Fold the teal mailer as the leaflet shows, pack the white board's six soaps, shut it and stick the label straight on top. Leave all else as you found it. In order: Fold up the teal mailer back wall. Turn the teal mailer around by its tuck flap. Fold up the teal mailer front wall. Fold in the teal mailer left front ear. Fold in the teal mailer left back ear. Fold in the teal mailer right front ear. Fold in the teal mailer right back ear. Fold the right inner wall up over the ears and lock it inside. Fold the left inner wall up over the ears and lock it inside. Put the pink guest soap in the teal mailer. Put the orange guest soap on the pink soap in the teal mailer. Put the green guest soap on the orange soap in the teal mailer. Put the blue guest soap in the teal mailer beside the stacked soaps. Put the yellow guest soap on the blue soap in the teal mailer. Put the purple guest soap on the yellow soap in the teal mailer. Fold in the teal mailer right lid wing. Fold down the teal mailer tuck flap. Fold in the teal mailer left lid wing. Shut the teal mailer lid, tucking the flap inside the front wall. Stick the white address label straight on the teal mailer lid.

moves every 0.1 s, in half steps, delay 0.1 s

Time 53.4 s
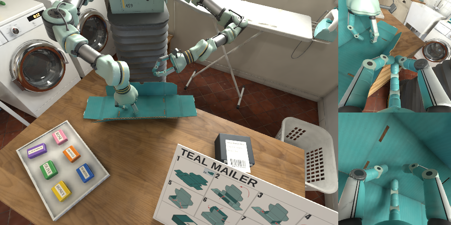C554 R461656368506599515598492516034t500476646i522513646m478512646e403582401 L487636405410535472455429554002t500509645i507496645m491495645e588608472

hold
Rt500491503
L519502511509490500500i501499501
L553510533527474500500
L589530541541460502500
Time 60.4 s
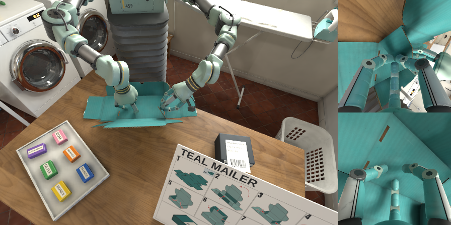C554 R461656368506599515598492516034t500475646i522513646m479513647e403582401 L501648365432571483459443429007t500512647i510494647m490495647e567592439

L565510503500498500500t500503500i503499500m497498500
L555496511t500511500i510494500m490494500
L541472525t500513500i512493500m488493500
Rm492503503 L523446536
L509432536
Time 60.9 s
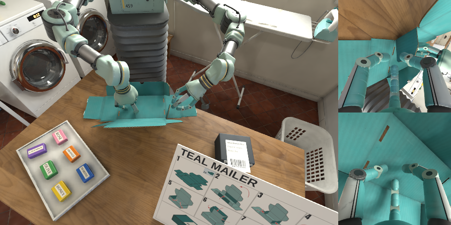C554 R461656368506599515598492516034t500475646i522513646m479513647e403582401 L512645368432571482459443429031t500524647i520488647m480489647e574590445

L491424531
L482420527
Rt500493502m492502503 L482440518
hold
hold
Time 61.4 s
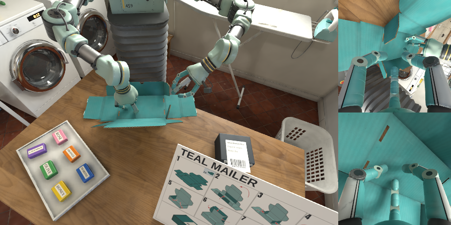C554 R461656368506599515598492517034t500475646i522513646m478513647e403582401 L511631374432571482459443429035t500525647i522487647m478487647e579582448

hold
R495502506t500499502i498498500m498500502
R489480508t500510501i490494500m509494501 L491498500499502497500
R474452516504510491500t500512500m511494500 L469500500498508490500
R452428525502518483500t500513499i490494500m512493499 L444502501494516484500
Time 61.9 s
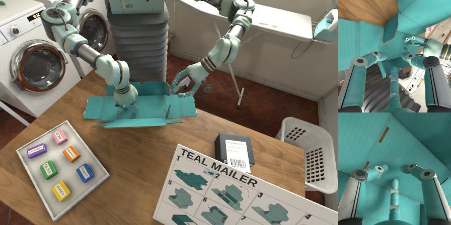C554 R460654369507598516598491515020t500482647i515509647m484509648e400580401 L510632373433572483457443429035t500525647i522487647m478487647e578581448

R423428545502520474500t500512495i487493494m515492492 L425506503493522479500
R399446560501516471500t500503500i497498500m503498499 L419512503489522477500
R387470572500510469500t500506497i492495495m509495495 L420522501489520477500
R385488575501506467500t500511494i486492491m515491491 L422530500489518477500
R388502579498502463500t500501500i499499500m501500500 L428540498489518477500e435488450
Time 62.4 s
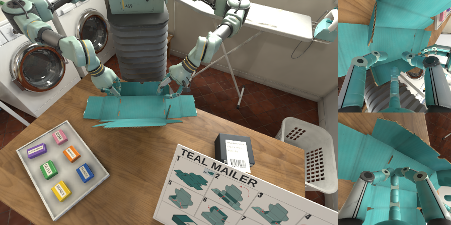C554 R440643381530595514595470504000t500492645i506503644m494503644e363580411 L493636373443581487438448442035t500525647i522487647m478487647e568578438

R392514579498498459500 L434546499487518476500e437490456
R404532578493494450500t500497502i503502502m496503502 L443548499485518475500
R424550574492492443500 L451550500485518477500
R464556551491494442500 L462546499485518477500
R501552525491496451500i501501501 L473544500486516480500
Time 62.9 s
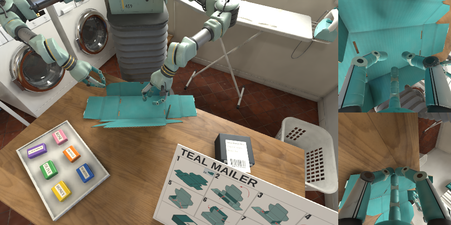C554 R422651397562577511577437510005t500489647i509505646m491505646e334591437 L481647373457589485422455457035t500525647i522487647m478487647e555577430

R519534507493498470500 L487530500489510486500
R515516501
L502502501
hold
hold
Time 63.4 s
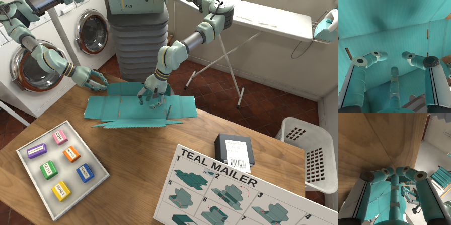C554 R424655398572569509568428513006t500489647i510505647m491506646e333596440 L479651372462591483417458463035t500525647i522487647m478487647e552577428

hold
R501498503
L503498504
R505498503 L504498506
hold
hold
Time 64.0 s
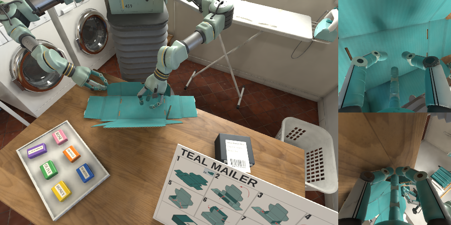C554 R424655398572569509568428513006t500489647i510505647m491506646e333596440 L479651372462591483417458463035t500525647i522487647m478487647e552577428

hold
L506510501500502500500
L510524498500504500500
L509534500
R506498501 L504534502
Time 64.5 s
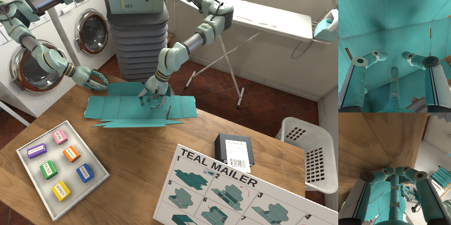C554 R425655398572569509568428513006t500489647i510505647m491506646e333596440 L480655372461591484417458464035t500525647i522487647m478487647e552580428

R528498493500502500500 L501522503
R550498480498506499500
R551492460495508496500
R536484444490508493500m495505504 Li501497502m498497502
R529478441487506494500m492507506 Li501496502m496497503
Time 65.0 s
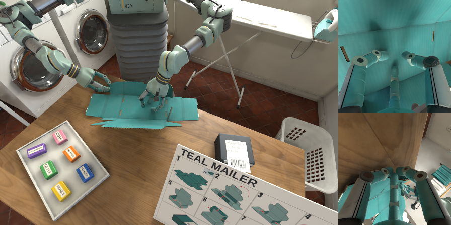C554 R430654392574568504567427512002t500488647i510505647m497500642e337598435 L481656372462591483417458464031t500525647i521490645m481489645e552581428

R533476447489504495500m490509507 Lm495496503
R541474458492498498500m491507506 Li502495502m494496503
R547472467494496499500m494505504 Li502494502m494495503
R554472480497492501500m496503502 Li502493503m493495504
R559478493500492500500e545494458 L499514506m492494504
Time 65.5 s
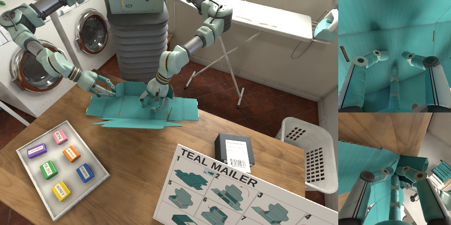C554 R439649382575566501565426517009t500489647i510505647m487508649e344598428 L481656371462591483417458464031t500525647i521490646m481489645e552580428

R563486504500492500500m499501500 Li503492503
R563496513502492501500m500500499 Lm491494504
R558504522502492501500m501500499 Li504492503
R549510524504492500500m502500499 Li504491503m490493504
R531510519m503498498
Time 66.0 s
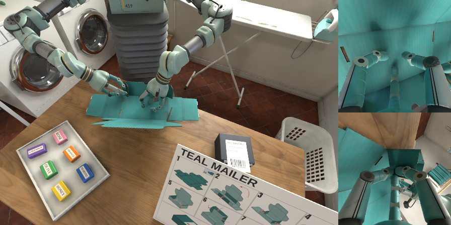C554 R452648385575566507564426520008t500489647i509504646m488508648e352598421 L481656371461591483417458464031t500525647i520490646m481489646e552580428

R512504508 Li505490503m489493504
R489494495498502499500 Lm489492504
R468486484496506500500i501502501 Li506490503m488492504
R448486479496510500500
R437492483497510501500 Li507489503m487492504
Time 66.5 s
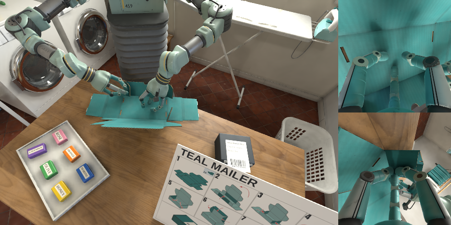C554 R449648383575566505564426520006t500489647i509506647m490506647e350598423 L480656371461591483417458464032t500525647i520489646m480488646e552580428

R433504492498510499500
R434512494500508500500i500499500 Lm486492504
R442510469499508502500 Li508489503
R449504435500508504500 Lm485492505
R454498408497506505500 Lm485492505
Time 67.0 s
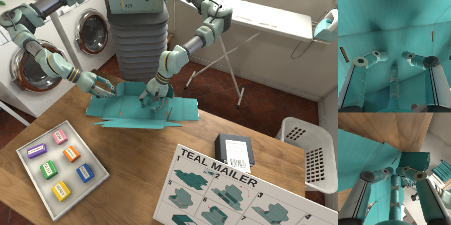C554 R435649377574567499566427516007t500489647i510505647m490506647e343597428 L480656371461591482417458465033t500525647i521488646m480488646e551580428

R456498398498506508500 Lm485492505
R456498398496506507500 Li508489504m484492505
R462498406496506507500 Li509489504
R473498436497506505500
Lm484491505
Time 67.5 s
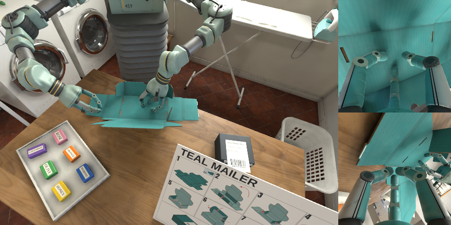C554 R425650356571570495570430514006t500489647i509505647m490506647e351596421 L480656371461591483417458465033t500525647i520488646m479488646e552580428

Li510489504
hold
Li511489503m483491504
R502500496499500502500 Lm484491504
R500514469498502504500 Li511489503
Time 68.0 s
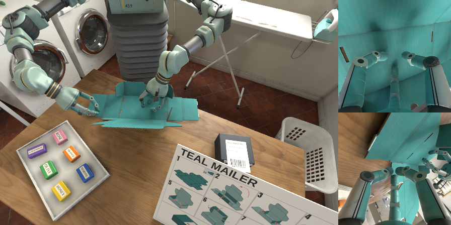C554 R424650355571571495571431514006t500489647i509505647m490506647e352596421 L480656371461591483417458465034t500525647i521487646m478488646e551580428

R502528441498506508500
R514530431498508508500 Lm484490504
R531524442498508508500
R553512470
R564504496498502504500
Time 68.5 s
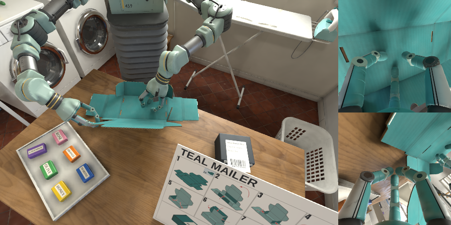C554 R428655343567574491574434511006t500489647i509505647m490506647e364598413 L480656371461591483417458464035t500525647i521487646m478488646e551580428

R549496517497500501500 Li511489504
R533494534498496499500i503506502 L500518509
R517490551497490496500i506509504 Lm486492504
R513486564495486496500i507510504 Li511494504m487493504
R519482570494484495500i508511505 Li511495504
